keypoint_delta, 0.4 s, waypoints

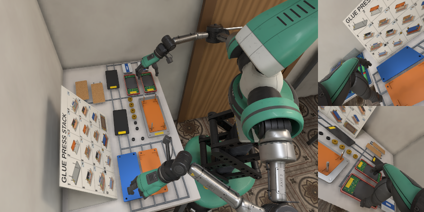R -7 871 904, -1 100 0, -97 -1 -23, 87, tips 15 -4 124, 24 98 125, 6 97 126, -10 40 66, -22 39 60. L 6 828 272, 0 100 1, 97 0 24, 93, tips 16 7 124, 23 -101 125, 6 -101 125, -10 -40 66, -22 -39 60. Base. Camera 948, 5 78 62, 100 -6 0

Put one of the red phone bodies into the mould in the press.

R502539514495501502505500497t500500500i500499500m500500500r500501500l500500500 L500500500t500501500m500500500r500500499l500500500 B500500500
